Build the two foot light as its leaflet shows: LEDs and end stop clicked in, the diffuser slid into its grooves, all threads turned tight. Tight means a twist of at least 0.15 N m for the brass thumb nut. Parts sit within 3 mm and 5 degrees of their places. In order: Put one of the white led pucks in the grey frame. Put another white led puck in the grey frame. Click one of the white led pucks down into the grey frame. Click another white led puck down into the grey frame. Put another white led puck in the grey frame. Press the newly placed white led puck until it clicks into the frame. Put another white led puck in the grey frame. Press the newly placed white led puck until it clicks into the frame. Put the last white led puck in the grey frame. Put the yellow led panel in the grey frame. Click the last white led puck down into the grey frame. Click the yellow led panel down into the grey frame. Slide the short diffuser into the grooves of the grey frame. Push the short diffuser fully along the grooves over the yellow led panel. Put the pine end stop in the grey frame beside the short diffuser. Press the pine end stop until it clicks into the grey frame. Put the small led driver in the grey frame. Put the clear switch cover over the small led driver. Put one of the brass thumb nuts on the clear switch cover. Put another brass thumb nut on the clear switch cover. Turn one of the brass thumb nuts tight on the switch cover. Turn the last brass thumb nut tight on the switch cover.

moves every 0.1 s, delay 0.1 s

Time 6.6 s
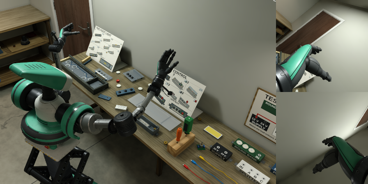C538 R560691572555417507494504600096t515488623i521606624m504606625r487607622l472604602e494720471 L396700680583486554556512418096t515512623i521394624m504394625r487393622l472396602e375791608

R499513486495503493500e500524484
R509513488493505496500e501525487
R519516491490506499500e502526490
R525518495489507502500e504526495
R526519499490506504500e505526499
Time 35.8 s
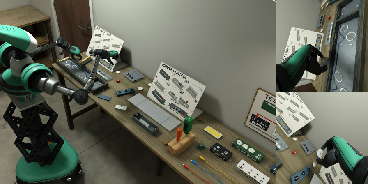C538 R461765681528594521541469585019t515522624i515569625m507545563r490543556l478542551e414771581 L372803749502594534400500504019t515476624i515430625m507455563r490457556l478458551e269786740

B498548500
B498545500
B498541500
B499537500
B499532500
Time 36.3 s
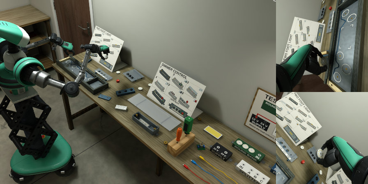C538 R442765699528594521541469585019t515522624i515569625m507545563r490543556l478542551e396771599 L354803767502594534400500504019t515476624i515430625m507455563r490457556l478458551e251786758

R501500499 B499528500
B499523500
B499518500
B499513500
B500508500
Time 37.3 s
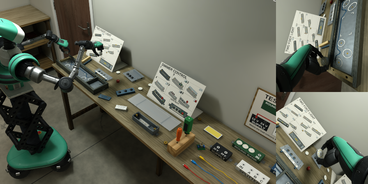C538 R431765710528594521541469585019t515522624i515569625m507545563r490543556l478542551e385771611 L343803778501594534400500504019t515476624i515430625m507455563r490457556l478458551e239786770

hold
hold
hold
L500511501
L499523503
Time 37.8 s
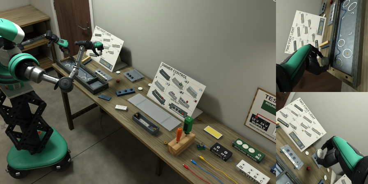C538 R431765710528594521541469585019t515523624i515569625m507545563r490543556l478542551e385771611 L343803778502594534400500504019t515476624i515430625m507455563r490457556l478458551e239786770

L499532504
L499534504501499500500
L499534502
L500530501
L500524500
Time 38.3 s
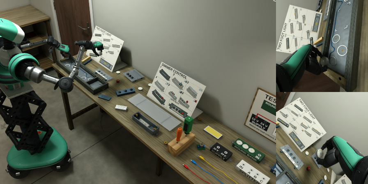C538 R431765710528594521541469585019t515523624i515569625m507545563r490543556l478542551e385771611 L342819780501594534400500503019t515476624i515430625m507455563r490457556l478458551e236790767

L500518500
L500509499
hold
hold
hold
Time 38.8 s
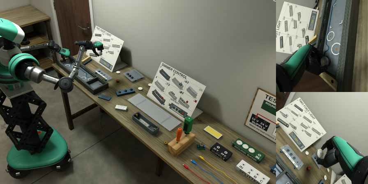C538 R431765710528594521541469585019t515523624i515569625m507545563r490543556l478542551e385771611 L342827779501594534400500503019t515476624i515430625m507455563r490457556l478458551e235792765

hold
L500503500
L500506500
L500505500
hold
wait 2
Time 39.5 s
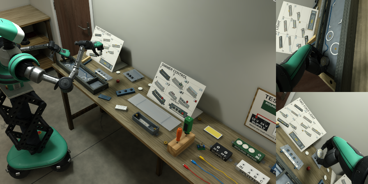C538 R431765710528594521541469585019t515523624i515569625m507545563r490543556l478542551e385771611 L342828779501594535400500503019t515476624i515430625m507455563r490457556l478458551e235793765

hold
Lt500495499i501505499
Lt500499500i500501500
Lt500501500i500499500
Lt500502500i500498500
Lt500502500i500498500
Lt500503500i500498500
Li500498500
Li500499500
L500497500i500501500
L500492500
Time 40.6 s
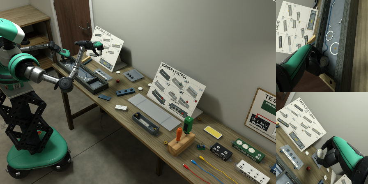C538 R431765710528594521541469585019t515523624i515569625m507545563r490543556l478542551e385771611 L342829779501594534400500503025t515481624i515425625m507455563r490457556l478458551e235793765

L500488500t500501500i500501500m500501504r500501502l500501501
L500487499i500499500m500502507r500500504l501502505
L500490499m500502507r500501505l501501504
L499495500m500500506r500501503l500500504
Li500499500m500499504r500503504l500501504
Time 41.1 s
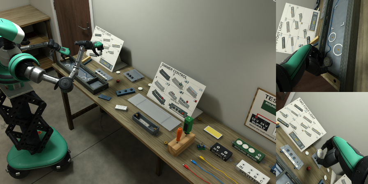C538 R431765710528594521541469585019t515523624i515569625m507545563r490543556l478542551e385771611 L342824779501594535400500503025t515482624i515426625m507457569r490458560l479460554e235792766

Lm500499503l501501504
Lr500501503
Lr500500502
Ll500500501
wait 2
Rt502512498 Lt501495500i500504500
hold
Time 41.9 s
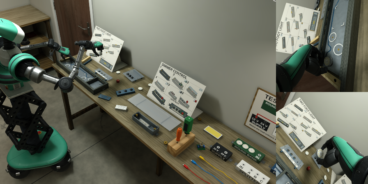C538 R431765710528594521541469585019t515523624i515569625m507545563r490543556l478542551e385771611 L342824779501594534400500503026t515482624i515425625m507456574r490460565l479461560e235791766

Lt500495500i500504500
Lt500496500i500504500
Lt500496500i500504500
Lt500496500i500504500
Lt500495500i500504500
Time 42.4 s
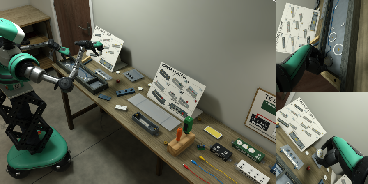C538 R431765710528594521541469585019t516522624i515569625m507545563r490543556l478542551e385771611 L342824779501594534400500503015t515474625i515432625m507456574r490460565l479461560e235791766

Lt500495500i500504500
Lt500495500i500504500
Lt500496500i500504500
Lt500495500i500504500
Lt499495500i500504500
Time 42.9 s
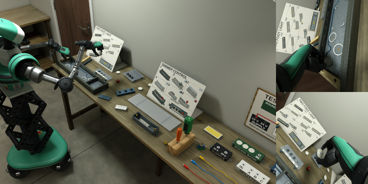C538 R431765710528594521541469585019t516522624i515569625m507545563r490543556l478542551e385771611 L342824779501594534400500503005t515467625i516438625m507456574r490460565l479461560e235791766

Lt499495500i500504500
Lt500495500i501505500
Rt500512498 Lt500495500i500505500
Lt500495500i500505500
L500500498499501500500i501505500
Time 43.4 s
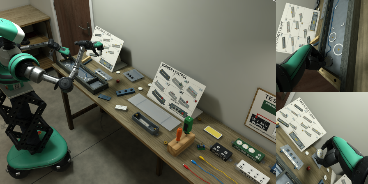C538 R431765710528594521541469585019t516522624i515569625m507545563r490543556l478542551e385771611 L342824779501594534400500503000t515459625i516445626m507456574r490460565l479461560e235791766

L500501495t501496499i501504499
L500505495t501486495i502513495m500500498r500499499l500500498
L500509497t501484494i502515494m500500497r500500497l501500497
L500512499t501494498i501505498m500500497r500500497
L499514500t501496498i501503499m500500497r500500497l501499497
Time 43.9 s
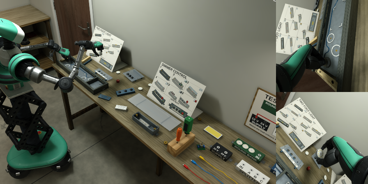C538 R431764710528594521541468585019t515522624i515569625m507545563r490543556l478542551e385771611 L342825778502594534400500504000t514457625i516448625m507456571r490460563l479461557e235792765

L499518500t502486494i502512495m500500497r500500497
L499523501t503475489i504523489m500500497l500500498
L499524501t505471486i506527486m500500497r500499497l500500498
L498524501m500500497l500500498
L501502502499500501500i505524487m500500497r500499498l500499498
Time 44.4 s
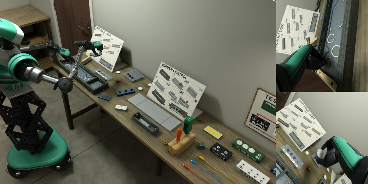C538 R430764709528594521541468585019t515522624i515569625m507545563r490543556l478542551e385771611 L343826778504593535400503504000t512458624i517451624m507456567r490460559l479460554e235793764

Lr499499498l500499498
L501502502500500500500m500499498
L499502501r500499499l500499499
Lr500499499l500499499
L499498501t506475488i504520489m500499498r500499498l500499499
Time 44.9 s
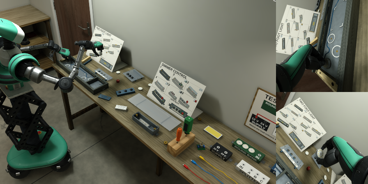C538 R431764710528594521541468585019t515522624i515569625m507545563r490543556l478542551e385771611 L343826778504594535400503504000t511457624i517450625m507455563r490458557l478459551e235793765

L499491501500500501500t505484493i503512494m500499497r500499498l500499498
L498480501500500501500t504493497i502503498r500499498
L497471500499500502500t502499499i499500500m499500500r500499500l500500499
L497471499m500501503r500500502l501501502
L498477499m500501505r500501504l501502503
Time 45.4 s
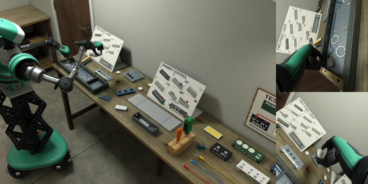C538 R431764710528594521541469585019t515522624i515569625m507545563r490543556l478542551e385771611 L342817778502594534400501504000t513457623i519447625m506454561r490457555l478458550e236791766

L499486500500500501500m500501505r500501504l501501504
L499494500
L500498500m500501502r500501502l500500502
hold
Lm500500501
hold
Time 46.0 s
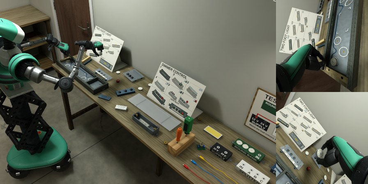C538 R431765710528594521541469585019t515522624i515569625m507545563r490543556l478542551e385771611 L342812778501594534400500504000t513457623i518447626m506456567r490459560l478459554e237788768

hold
R493505505499496500500 L498490507499498498500
R485510510498491499500 L496479516499495495500
R477515516498487498500 L494468524498492493500
R473518519498485498500 L493461530497491491500
R471520520497483498500 L492457533497490491500
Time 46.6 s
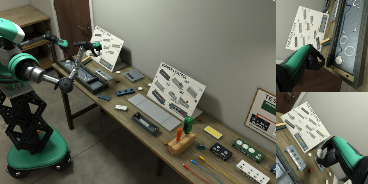C538 R425768714527594522531470590019t515522624i515569625m507545563r490543556l478542551e385772612 L341804784505594532400506498000t513457623i518447626m506456568r490459560l478459555e235786769

R470521521497482498500 L492456533497490491500
R470520521497483498500 L492456532497490491500
R471520520498483498500 L492457532497490491500
R471520520498483498500 L492457532496490491500
R470521521498483498500 L493458531496491491500
